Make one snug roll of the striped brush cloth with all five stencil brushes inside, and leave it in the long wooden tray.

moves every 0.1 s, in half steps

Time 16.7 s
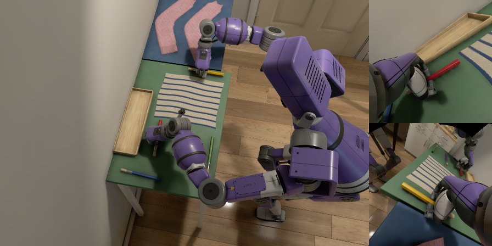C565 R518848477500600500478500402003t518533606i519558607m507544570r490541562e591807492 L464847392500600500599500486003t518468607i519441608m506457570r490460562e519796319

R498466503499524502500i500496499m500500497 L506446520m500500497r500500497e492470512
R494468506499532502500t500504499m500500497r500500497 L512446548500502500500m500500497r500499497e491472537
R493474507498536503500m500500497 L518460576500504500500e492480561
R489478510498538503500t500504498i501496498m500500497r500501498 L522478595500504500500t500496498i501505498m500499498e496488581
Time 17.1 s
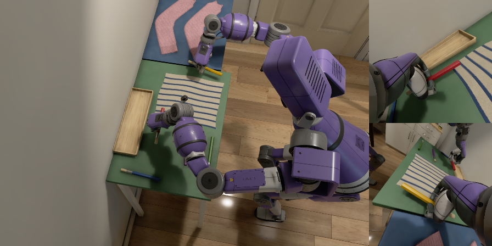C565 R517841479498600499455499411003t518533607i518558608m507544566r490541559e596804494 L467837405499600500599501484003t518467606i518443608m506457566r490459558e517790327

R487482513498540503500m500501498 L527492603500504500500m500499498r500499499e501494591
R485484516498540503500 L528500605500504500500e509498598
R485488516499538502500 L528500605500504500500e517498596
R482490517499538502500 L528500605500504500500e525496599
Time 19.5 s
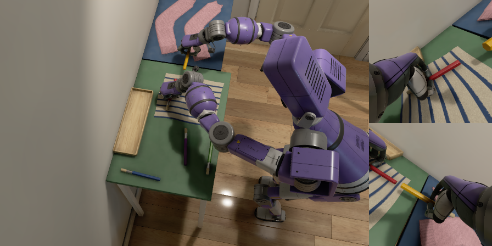C565 R499837496489599503403489522003t518533606i519558608m507545565r490542558e601804496 L478850447500600500598500478003t518467606i518442608m506456565r490458557e530795371

L500496500t500502500i500499501
R499500497 L500492500t500503500i500498499
R495500485 L500478500t500503500i499497499
R491500470 L498464496500496500500t500506501i499493499m500500502r500500501
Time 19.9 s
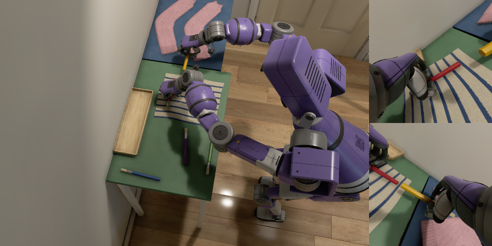C565 R498837494490599503403489522003t518533606i519558608m507545565r490542558e601805495 L478847447500600500598500478008t518470607i518439608m506456565r490458557e529794371

R485500453501500503500 L493454481500484500500t499507501i499491500m500501505r500501505
R482500439 L489452462500474500500t499504500m500500506
R478500427501500503500 L481462440500468500500m500500506r500501506e477478462
R474500414501498506500 L475478424500464500500t500499499m500500505r500501504e475486453
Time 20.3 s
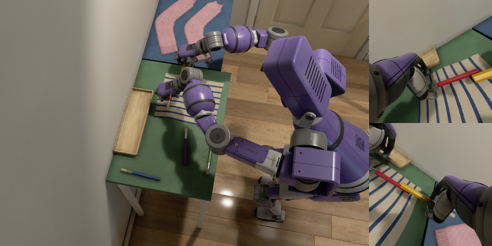C565 R494837480487599503403487522003t518533606i519558608m507545565r490542558e595809493 L475838437499600500600501498017t517475607i517431608m506456572r490459564e526789366

R470502405501498506500 L472492413501462498500e475496446
R469502404501500506500 L472498413501462498500
R470502410501500506500 L473500416498464499500r500500501
R472506413501500506500 L475502417498464499500
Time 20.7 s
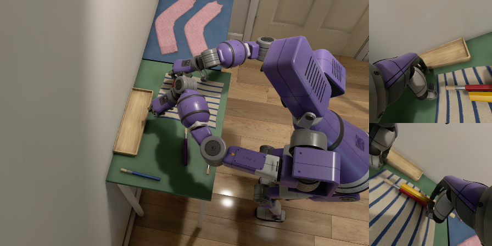C565 R487837459483598504404482521003t518533606i519558608m507545565r490542558e585815485 L469837419500600500596500526016t517475606i517431608m506456574r490460566e521789355

R476516423e462522464 L474502414500462500500
R481528438501500503500e473520468 L472500413500462500500
R489536462501500503500e490522479 L473500416498464499500
R497542479501500503500e501520487 L473502416498462499500
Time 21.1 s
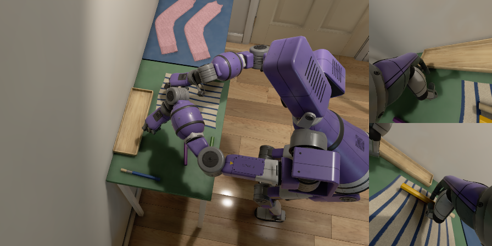C565 R483842448481598505404480522003t518533606i519558608m507545565r490542558e579820478 L464837402500600500587500549016t517475606i517431608m506456574r490460566e518790346

R498536492 L473500416500462500500
R498524499 L473500416500464500500e494492465
R502516501 L472502413500462500500
L473500416498462499500
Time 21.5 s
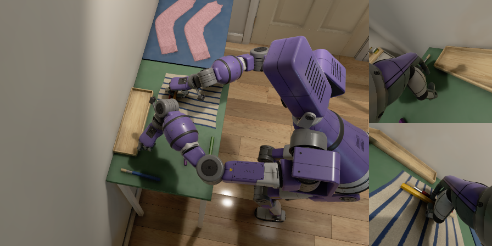C565 R483848447480598505404480521003t518533606i519558607m507545565r490542558e580822477 L457837381500600501567499575016t517475606i517431608m506456574r490460566e517790338

L475500417498464499500
L472500413500464500500
L473504416500464500500
L476508423500464500500
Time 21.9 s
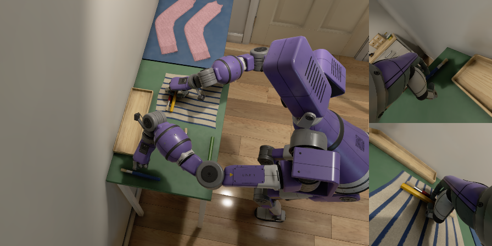C565 R483848447480598505404480521003t518533606i519558607m507545565r490542558e580822477 L451838363500600501544499590016t517475606i517431608m506456574r490460566e517790333

L478516431499468502500
L482524446499474502500
L492530469498484499500
L496530488498492499500
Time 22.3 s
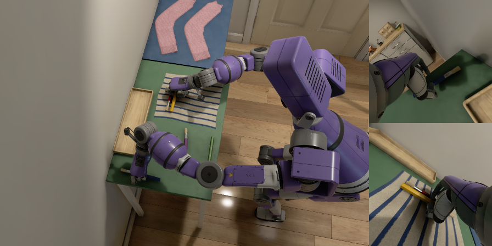C565 R483848447480598505404480521003t518533606i519558607m507545565r490542558e580822477 L448843353501600500528499596016t517475606i517431608m506456574r490460566e517791334

L498520499
hold
hold
hold
hold
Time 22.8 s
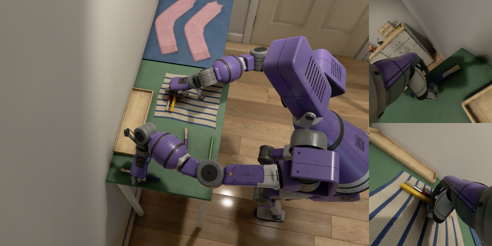C565 R483848447480598505404480521003t518533606i519558607m507545565r490542558e580822477 L448845353500600500527500596016t517475606i517431608m506456574r490460566e517792335

R500498500t500501499i500498499 L504514500
R498496499t501500500i500499500 L506526502502502501500
R498494499t500499500i500501500 L503530502
R500492500t500498500i500502500 L502526501500502500500e503506499
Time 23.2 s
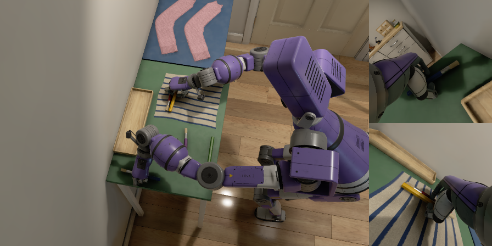C565 R483848447480598505404480521004t518533607i518559608m507545565r490542558e580822477 L449849353500600501528499596016t517475606i517431608m506456574r490460566e518795334

R502482501t500497500 L502516501
R500474500t500497500i500503500
R500482500t499493501i499508500m500499503r500499503
Rt499495501i499508500m500499506r500499505 L500504500500500500500
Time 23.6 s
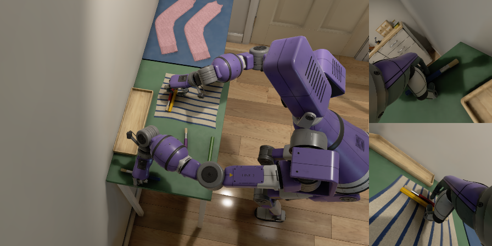C565 R483844447480598505404480521010t518529607i518563608m507544566r490541559e579821478 L449851353500600500529500596016t517475606i517432607m506456574r490460566e518795334

Rt499497500m500500506r500499506
Rm500500506r500500505 Li499500501
Rt500500499r500500503 Lt500497500i500502501
Lt500495500i500504501
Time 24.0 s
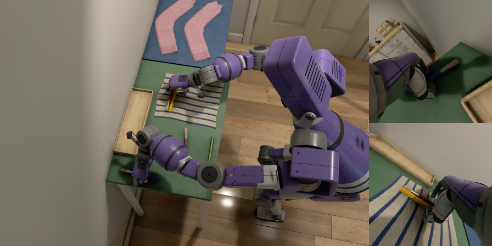C565 R483844447480598505404480521016t517525607i517568608m507544573r490541565e579821478 L449851353499600500528500596015t517474606i517432607m506456574r490460566e518795334

Li500504500
Li500505500
L501502503i500505500
Lt500499500
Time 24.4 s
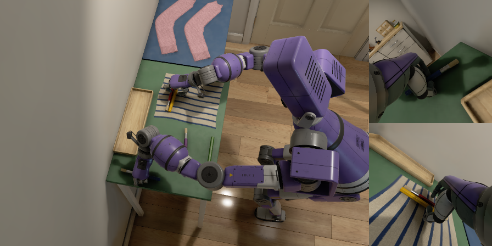C565 R483844447480598505404480521016t517525606i517568608m507544574r490541566e579821478 L449851353500600500528500596007t517469606i518438607m506456574r490460566e518795334

Lt500498500i500504500
Lt500497500i500504501
Lt500496500i500504501
Lt501500500i500501500
Lt501498498i501502498m500500498r500500498
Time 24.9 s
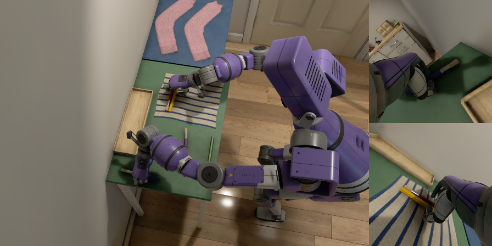C565 R483844447480598505404480521016t517525606i517568608m507544574r490541566e579821478 L449851353499600500528500596004t517468607i518440608m506456574r490460566e518795334

Li501503498m500500497r500500497
R500498500 Lt500496498i500504498m500500497
R501486503 L500490500i500504499m500500497r500500497
R501472510 L499476502500502500500m500500497r500500497
